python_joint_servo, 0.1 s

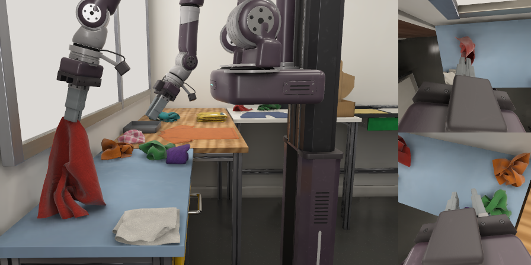R joints 6 -16 80 111 -36 -33 6, 350 -145 978, 54 27 -80, 43 -90 -1, 32. L joints 9 11 42 94 4 17 -27, 468 252 1033, 26 2 -96, -23 -97 -9, 2. Torso joints 810. Base. Camera 183 993 1136, 0 -98 -19, -100 0 -1
right.servo_j([0.097, -0.287, 1.404, 1.939, -0.633, -0.573, 0.108])
right.gripper.move(0.032)
left.servo_j([0.163, 0.185, 0.740, 1.643, 0.061, 0.304, -0.467])
left.gripper.move(0.002)
torso.move(0.810)
base.move(0.000, 0.000, 0.000)

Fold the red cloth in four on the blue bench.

right.servo_j([0.210, -0.215, 1.386, 1.921, -0.864, -0.673, 0.087])
left.servo_j([0.115, 0.091, 0.732, 1.711, 0.054, 0.320, -0.510])
left.gripper.move(0.003)
